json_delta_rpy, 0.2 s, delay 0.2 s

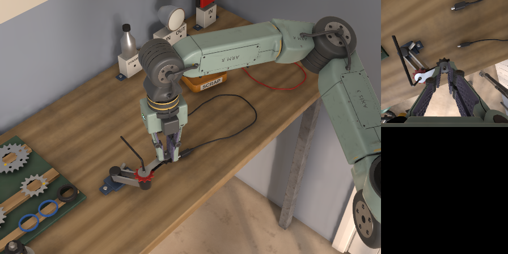R 694 -16 100, 0 0 -100, -72 -70 0, 15. Camera 360 633 940, 27 -63 -72, -92 -39 0

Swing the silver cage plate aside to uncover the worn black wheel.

{"arm": {"position": {"x": 2.9, "y": 0.3, "z": 0.1}, "rotation": {"roll": -0.1, "pitch": 0.0, "yaw": -24.4}}}
